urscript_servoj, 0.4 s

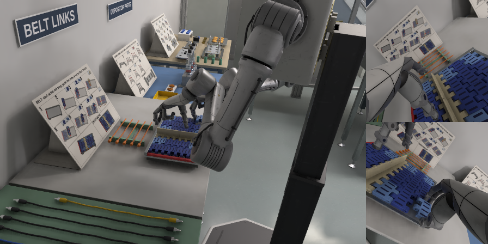R joints -1 33 -60 124 -16 -68 56, 381 -105 63, 3 3 -100, 97 25 4, 45, tips 13 19 134, 25 80 136, 7 80 135, -11 47 60. L joints 11 25 -62 123 -16 -100 80, 432 103 116, 0 0 -100, -96 -27 0, 104, tips 9 10 133, 26 -110 135, 7 -113 135, -11 -44 71. Torso joints 940. Base. Camera -55 1087 729, 36 -80 -48, -90 -44 6
servoj([-0.0249, 0.5800, -1.0535, 2.1562, -0.2847, -1.1902, 0.9779]) # right
rq_move(145) # right
set_thumb([0.013, 0.019, 0.134]) # right
set_index([0.025, 0.080, 0.136]) # right
set_middle([0.007, 0.080, 0.135]) # right
set_ring([-0.011, 0.047, 0.060]) # right
servoj([0.1988, 0.4373, -1.0885, 2.1474, -0.2752, -1.7469, 1.3950]) # left
rq_move(0) # left
set_thumb([0.009, 0.010, 0.133]) # left
set_index([0.026, -0.110, 0.135]) # left
set_middle([0.007, -0.113, 0.135]) # left
set_ring([-0.011, -0.044, 0.071]) # left
set_torso([0.940])
set_base([0.000, 0.000, 0.0000])

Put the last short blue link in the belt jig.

servoj([-0.0235, 0.5426, -1.0707, 2.1421, -0.3074, -1.2105, 0.9765]) # right
rq_move(181) # right
set_thumb([0.012, 0.032, 0.132]) # right
set_index([0.025, 0.074, 0.135]) # right
set_middle([0.007, 0.074, 0.133]) # right
set_thumb([0.009, 0.011, 0.133]) # left
set_index([0.026, -0.113, 0.135]) # left
set_ring([-0.011, -0.043, 0.071]) # left
set_base([0.000, 0.000, -0.0002])
